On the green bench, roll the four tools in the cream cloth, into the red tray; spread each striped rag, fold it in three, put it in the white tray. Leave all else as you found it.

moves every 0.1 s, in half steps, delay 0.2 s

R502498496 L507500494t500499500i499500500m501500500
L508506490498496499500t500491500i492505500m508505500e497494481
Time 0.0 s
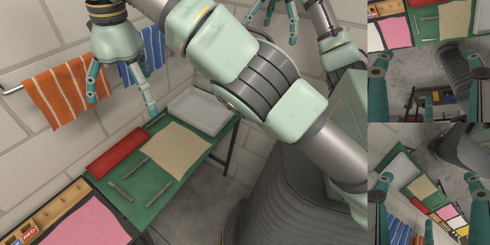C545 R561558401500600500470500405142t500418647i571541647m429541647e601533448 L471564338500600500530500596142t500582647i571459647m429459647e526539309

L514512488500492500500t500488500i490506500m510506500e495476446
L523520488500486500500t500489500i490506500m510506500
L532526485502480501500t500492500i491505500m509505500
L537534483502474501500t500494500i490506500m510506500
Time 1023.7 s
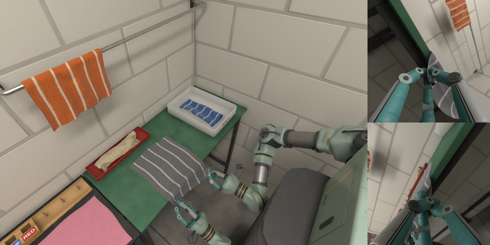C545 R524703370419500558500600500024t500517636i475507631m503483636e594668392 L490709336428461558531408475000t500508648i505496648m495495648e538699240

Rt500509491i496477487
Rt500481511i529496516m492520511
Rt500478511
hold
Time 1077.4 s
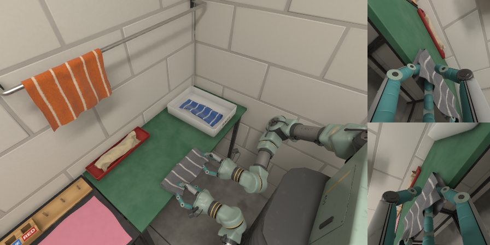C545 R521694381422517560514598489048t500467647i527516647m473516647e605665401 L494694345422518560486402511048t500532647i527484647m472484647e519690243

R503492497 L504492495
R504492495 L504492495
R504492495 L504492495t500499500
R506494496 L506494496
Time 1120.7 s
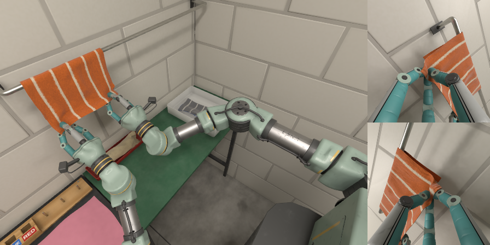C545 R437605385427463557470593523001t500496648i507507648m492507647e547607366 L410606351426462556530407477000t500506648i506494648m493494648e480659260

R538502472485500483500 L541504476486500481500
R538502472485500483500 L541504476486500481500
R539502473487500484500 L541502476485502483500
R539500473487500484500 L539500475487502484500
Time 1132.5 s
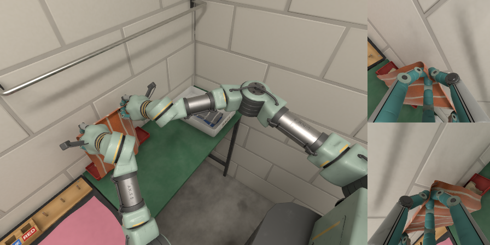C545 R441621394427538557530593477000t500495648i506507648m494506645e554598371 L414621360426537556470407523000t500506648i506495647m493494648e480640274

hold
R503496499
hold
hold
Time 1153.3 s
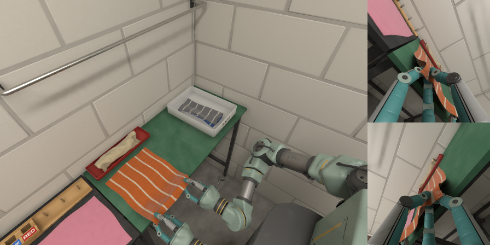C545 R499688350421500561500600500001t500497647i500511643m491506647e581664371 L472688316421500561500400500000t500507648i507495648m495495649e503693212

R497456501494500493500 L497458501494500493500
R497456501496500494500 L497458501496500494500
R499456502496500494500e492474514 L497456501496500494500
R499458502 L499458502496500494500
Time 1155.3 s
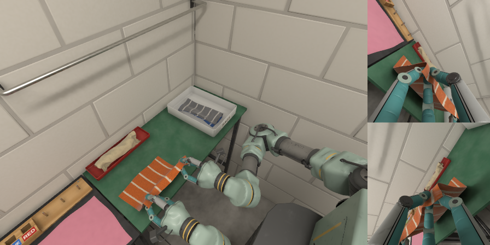C545 R497654352422520560516598487001t500496647i500511643m491506647e576651377 L470654317423520560484402513000t500507648i507495648m495495649e501690235

R501458498499500497500 L500458500497500497500
R501458498499500497500 L501458498497500497500
R501456498497500497500 L501458498497500497500
R501458498 L501458498
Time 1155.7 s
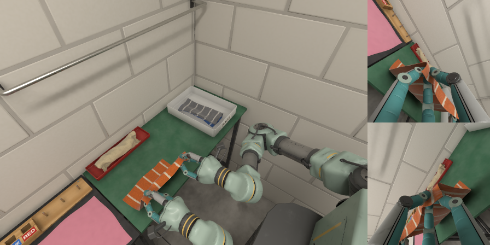C545 R497647352423522559518597486000t500496647i500511643m491506647e574649377 L470647318423523560482403514000t500507648i507495648m495495649e502688243

R501458498497500497500 L501458498499500497500
R502464496e485482500 L501464498499500497500
R502470496499500497500e488484502 L501470498
R502476496e491488501 L501476498498500499500
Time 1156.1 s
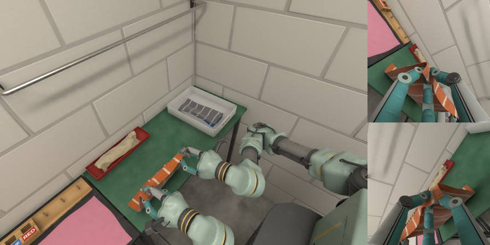C545 R497640353423525559519597484000t500496647i500511643m491506647e572648376 L470640318423525559480403515000t500507648i507495648m495495649e504686251

hold
R502490496
hold
L501496498
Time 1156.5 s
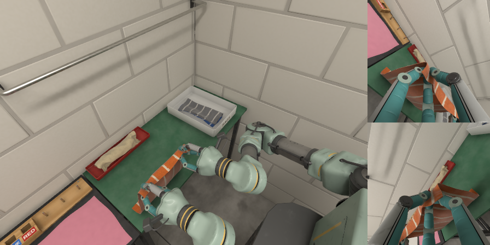C545 R497637353423526559520597484000t500496647i500511643m491506647e570647376 L470637318424526559480403516000t500507648i507495648m495495649e504684254

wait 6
R502492494 L502492496
R503488493 L504488495
R503486493 L504486495
R505486493 L504488495
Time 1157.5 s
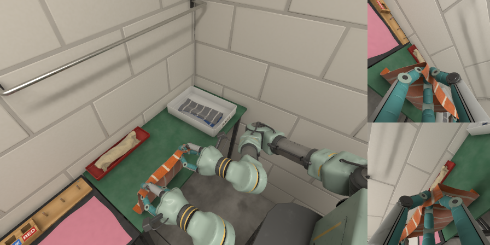C545 R497637352423526559520597484000t500496647i500511643m491506647e570647375 L470636318424526559480403516000t500507648i507495648m495495649e504684255

hold
R505494493501500498500 L504494495
L504498495
R502502494 L504502495
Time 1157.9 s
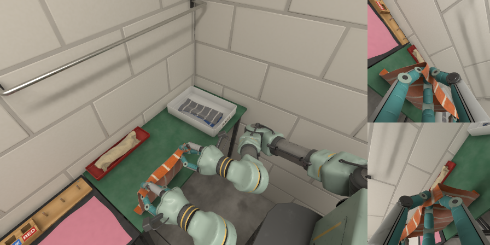C545 R497635352423526559520597484000t500496647i500511643m491506647e569648375 L471635317424526559480403516000t500507648i507495648m495495649e505684257

R504506495 L503508497
R504512495 L503512497
R504516495 L503516497
R504518495 L502520496
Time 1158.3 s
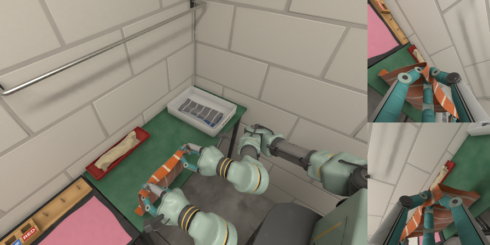C545 R498637351424526559521596484000t500496647i500511643m491506647e569649374 L471636317424526559480403516000t500507648i507495648m495495649e505685255

R504520495 L502522496
R504520495 L502522496
R504520495 L503520497
R502520496 L503520497
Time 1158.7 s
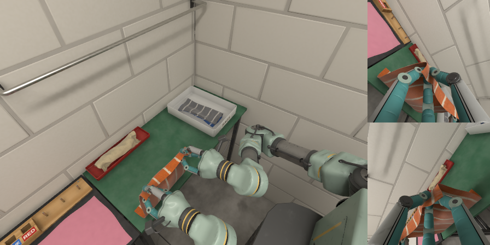C545 R498640351424526559521596484000t500496647i500511643m491506647e571650375 L471640317424526559480403516000t500507648i507495648m495495649e505686251

R502520496 L503522497
R503522497 L503524497
R504522495 L503522497
R504524495 L502522496
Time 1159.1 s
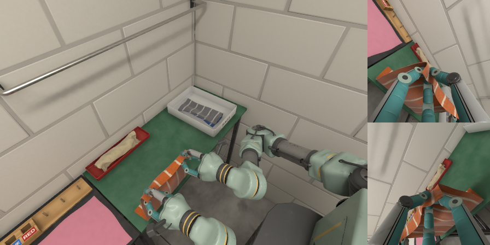C545 R498644351424526559521597484000t500496647i500511643m491506647e573651375 L472645317424526559480403516000t500507648i507495648m495495649e504688246

R502522496 L503522497
R501520498 L502522496
R500518500 L498520499
R497516503 L495516502
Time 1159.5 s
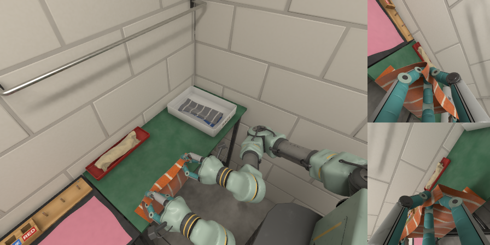C545 R498649351424526559521597484000t500496647i500511643m491506647e574652375 L472649316424526559480403516000t500507648i507495648m495495649e504689242

R491516507 L491514507
R485514511 L485514511
R479514513 L479514515
R479512515 L476514516
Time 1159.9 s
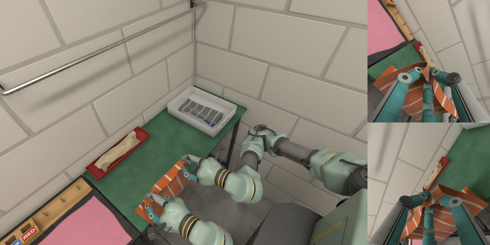C545 R497652352424526559521597484000t500496647i500511643m491506647e575650377 L470652318424526559480403516000t500507648i507495648m495495649e502689239

R478514517e500470515 L476514516
R478514517 L479516515
R479518515 L480518516501500498500
R479520513 L480522516
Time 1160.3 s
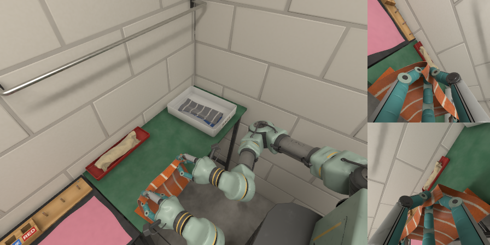C545 R492655356424526559521597484000t500496647i500511643m491506647e575646379 L465656321423526559480403516000t500507648i507495648m495495649e499688237

R479524513498500499500 L480524516
R479526515 L480526516
R481530514 L480528516498500499500
R481530514 L479530513
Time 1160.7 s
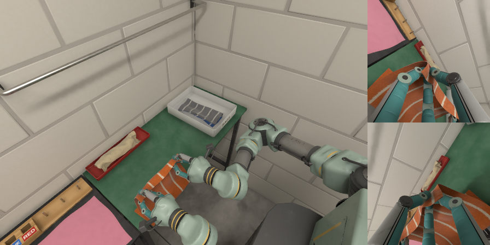C545 R489659358424527559521596484000t500496647i500510643m491506647e575645379 L462660324424526559479404516000t500507648i507495648m495495649e497687235

R484530513499500497500 L483530510
R486528512 L485528509
R489526506 L490526509499500497500
R491524505 L491524507
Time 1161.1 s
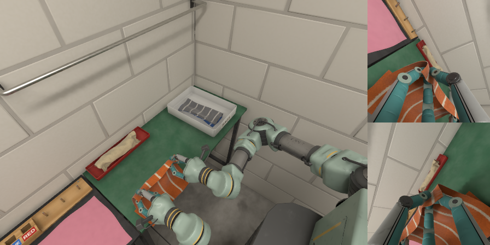C545 R485666361424528559522596483000t500496647i500510643m491506647e575645379 L459666327424527559478404516000t500507648i507495648m495495649e495686233

R491522505 L491524505
R493524506 L493524506i477514483
R494522504498498499500 L494524504
R495522502 L494522504
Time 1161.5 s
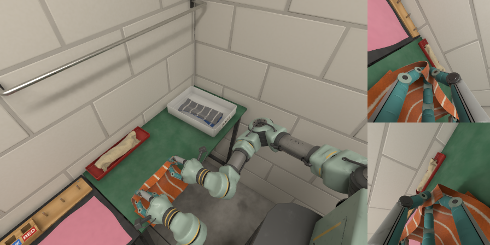C545 R484670362424528559522596483000t500496647i500510643m491506647e575646379 L457670328424528558477404517000t500507648i507495648m495495649e495686232

R495520502 L495520502
R497520503501500498500 L497520503498500499500
R497520501e493500497 L497520501
R498518499 L499518502
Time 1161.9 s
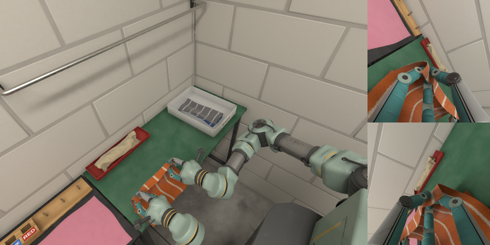C545 R483674363424529558523596482000t500496647i500510643m491506647e575646379 L456674329424528558477404517000t500507648i507495648m495495649e494686231

R500512500 L500512500
R500504500498500499500
R503500499 L501498498501500498500
hold
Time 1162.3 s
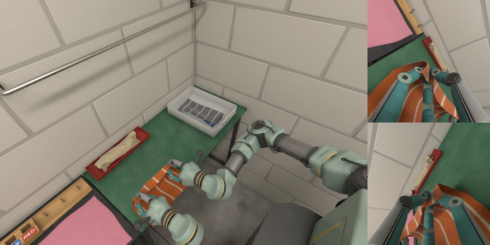C545 R482677363424529558523596483000t500496647i500510643m491506647e575647378 L456677329424529558477404518000t500507648i507495648m495495649e495687230

hold
hold
R503506497502500501500 L503506497
R503514497 L506516496501500503500
R504522495503500503500 L507524494
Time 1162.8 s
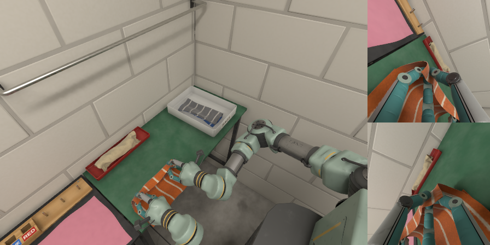C545 R482677363424530558524595482000t500496647i500510643m491506647e575647379 L455677329424530558476404518000t500507648i507495648m495495649e495687230

R507522494 L507524494503502503500
R508522492 L507522494
R509520493501500503500 L509520493503502503500
R509520493503502503500 L509518493
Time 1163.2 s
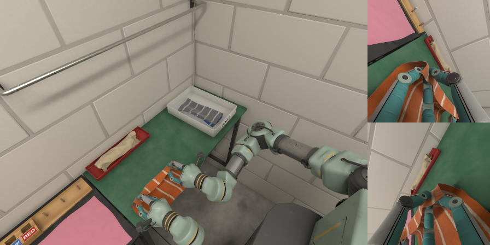C545 R483681362424528558522596483000t500496647i500510643m491506647e576650377 L456681328424528559478404517000t500507648i507495648m495495649e495688227

R509520493 L510520491501500503500
R513520490503500503500 L513520490501500503500
R513518490 L514520488503500503500
R515518489503500503500 L516518487503500503500
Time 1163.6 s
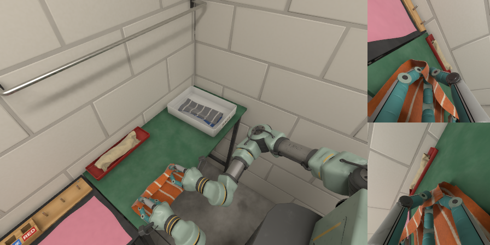C545 R484685361424526559520597484000t500496647i500510643m491506647e576653376 L458685327424526559479403516000t500507648i507495648m495495649e497689225

R516518487503500503500 L516518487503500503500
R517518485503500503500 L519516486502500505500
R520516484503500503500 L519516486
R520514484503500503500 L520516484503500503500
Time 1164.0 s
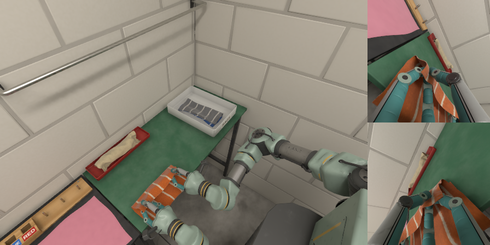C545 R487689360423523559518597486000t500496647i500510643m491506647e578657375 L461688325423523560481403514000t500507648i507495648m495495649e499691222

R520512484503500503500 L519512486503500503500
R517510485503500503500e503510493 L517510485
R516508487 L516508487501500503500
R514506488501500503500 L514508487501500503500
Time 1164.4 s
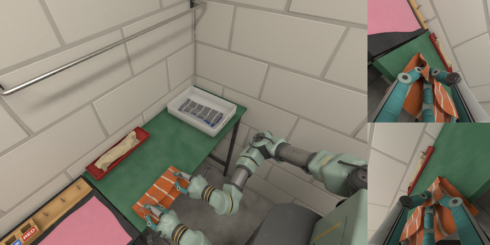C545 R490691357423521560517598487000t500496647i500510643m491506647e579660373 L463691323423521560483402513000t500507648i507495648m495495649e501692219

R515508489 L514506488
R515506489501500503500 L515506489501500503500
R515504489 L515504489
R514504488504500502500 L514504488503500503500
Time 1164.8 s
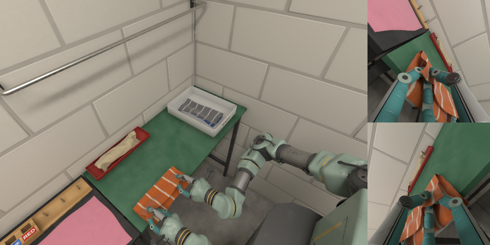C545 R492693356422520560516598488000t500496647i500510643m491506647e581662372 L466693321423520560484402512000t500507648i507495648m495495649e503693217

R514502488 L514502488
R514502488 L513502490
R513500490501500503500 L513500490502500501500
hold
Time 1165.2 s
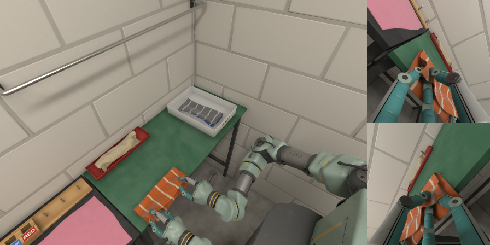C545 R494694354422518560515598489000t500496647i500510643m491506647e582664371 L468694319422518560486402511000t500507648i507495648m495495649e505694215

hold
L503498499
R501498498
hold
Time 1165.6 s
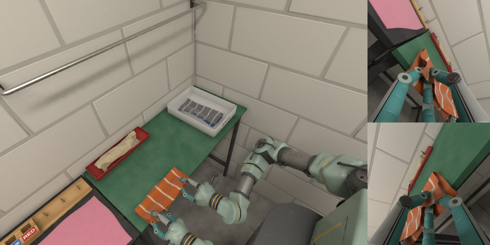C545 R496694353422517560514598489000t500496647i500510643m491506647e582665371 L469694319422517560486402511000t500507648i507495648m495495649e505694214

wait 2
R503496497 L503496497
hold
R506496496 L506496496500498500500
R506496496 Le492498503
L506498496e476490505
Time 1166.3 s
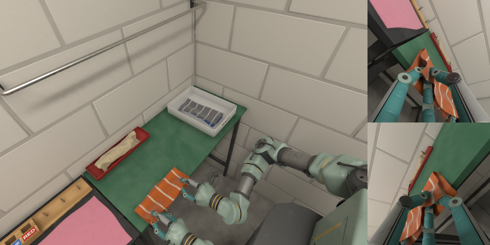C545 R496694353422517560514598489000t500496647i500510643m491506647e583665371 L469694318422518560486402511000t500507648i507495648m495495649e506694214

Le456478506
L501496498e447472508
Ri488488490 Le445468512
R503496497t500511492i493491493m515490489 L501496498t500486491i483511487m518513486
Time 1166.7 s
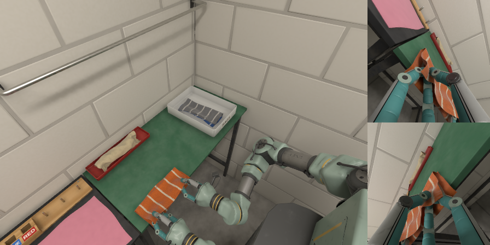C545 R496694352422517560514598489000t500496647i500510643m491506647e583665371 L470694318422517560486402510000t500507648i507495648m495495649e500691215

Rt500490499i510501501m497501497 L503496497t500507497i503499496m496501495
R506494496t500470500i526510503m479511500 L505496493t500524499i522488499m476489498e491494501
R506494496t500466500i532514504m475515500 L505494493t500529499i527485499m470485498
R507492494t500473500i527509503m477514501 L505492493t500527500i525486501m472485501
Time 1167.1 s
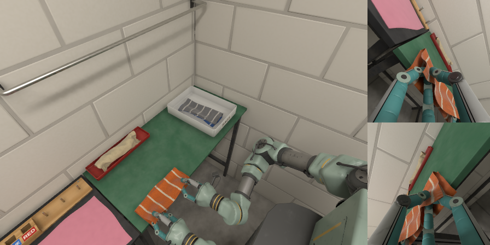C545 R497694352422517560514598489011t500487646i507511644m488507645e583665371 L470694318422518560486402511008t500514646i510494645m492495645e496689216

R506492496t500488499i515503501m488507500 L506492496t500513499i513492500m485492500
R508492497t500497500i508499500 L506492496t500504500i505497500m495497500
R508492497i503500500m499500500 L506492496
R509492495i501500500 L507492494
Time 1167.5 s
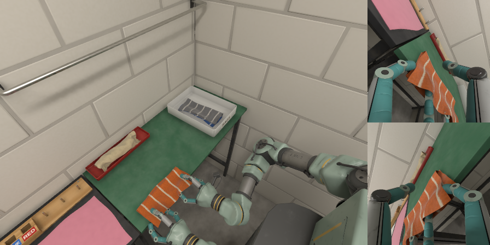C545 R497693352422517560514598489062t500461646i533520647m466519647e584666371 L471693317422518560486402511062t500539646i533480646m466481646e496689215

R507492494 L507492494
R507494494 L508494492
R507496494 L508494492
R509498493 L509496493
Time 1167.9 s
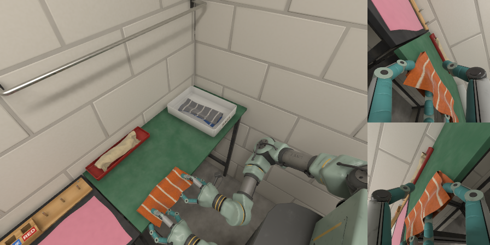C545 R499692351422517560514598489063t500461647i534520647m466519646e584666371 L472692316422518560486402511062t500539647i534480646m466480646e496689215

R513498490502500501500 L512498492501500503500
R514498488501500503500 L515500491
R516500487503500503500 L516502487503500503500
R516502487 L516502487
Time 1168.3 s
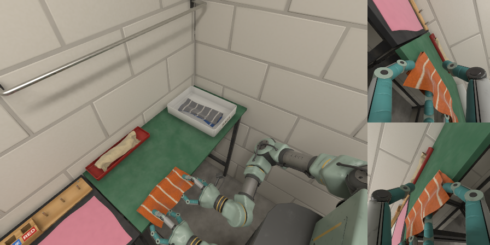C545 R500692350422517560513599490063t500461647i534520647m466519646e585667370 L473692315422517560487401510062t500539647i534480646m466480646e497689214

R516504487 L516504487503500503500
R514504488501500503500 L515504491
R511506489503500503500e498504495 L512506492501500503500
R506508492503500503500 L509506495503500503500
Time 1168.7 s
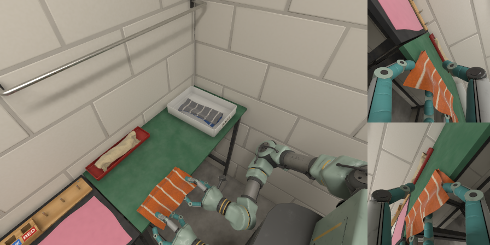C545 R503693348422515561512599491063t500461647i534520647m466519646e587669369 L476693313421515560488401509062t500539647i534480646m466480646e499690212

R502510494504500506500 L505508498504500506500
R501510498506500507500 L503512499506500507500
R501514498506500507500 L502516501506500507500
R500518496506500507500 L504520502506500507500
